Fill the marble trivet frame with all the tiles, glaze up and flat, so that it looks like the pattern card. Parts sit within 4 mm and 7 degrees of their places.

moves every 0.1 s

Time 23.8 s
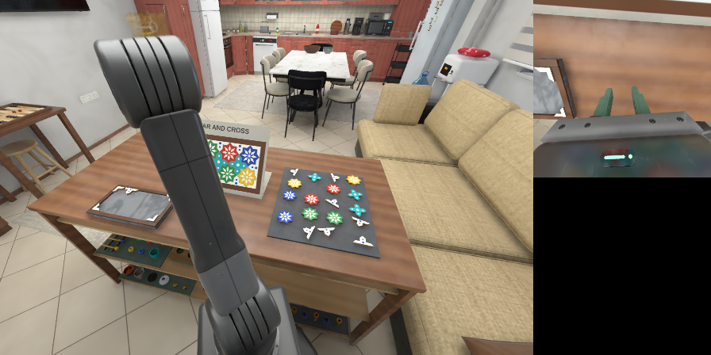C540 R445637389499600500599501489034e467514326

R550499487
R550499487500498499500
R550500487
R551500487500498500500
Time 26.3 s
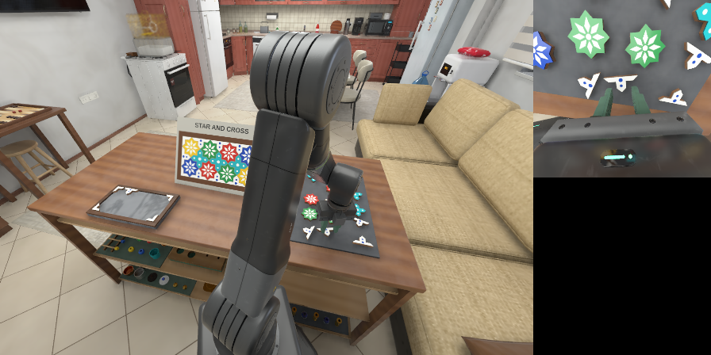C540 R557645361499600500600501504034e513513324

hold
hold
R498500500
R497500501
hold
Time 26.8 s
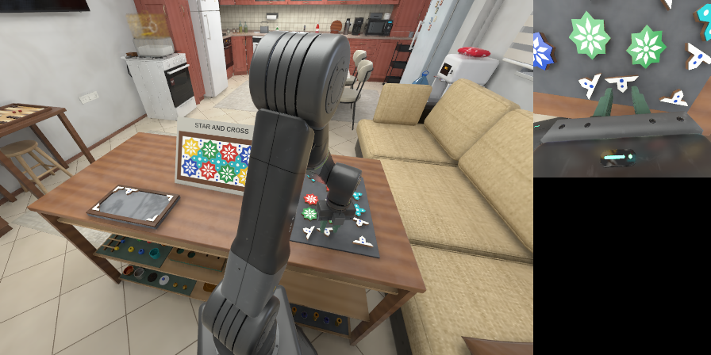C540 R556645361499600500600501504034e513513324

hold
hold
R500505500500499499500
R500510500
R500511500
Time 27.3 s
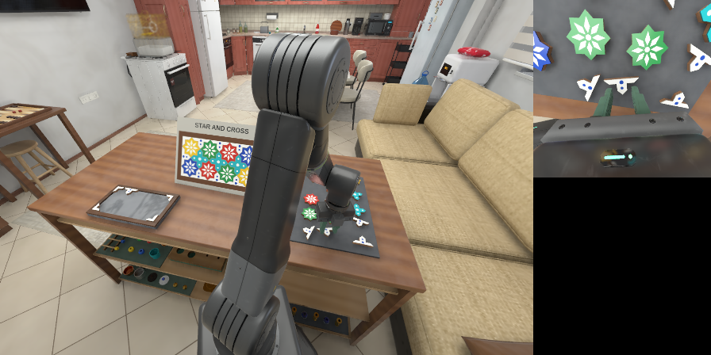C540 R557647361500600500600500505034e514514326

R500510499
R499507499
R499505500
hold
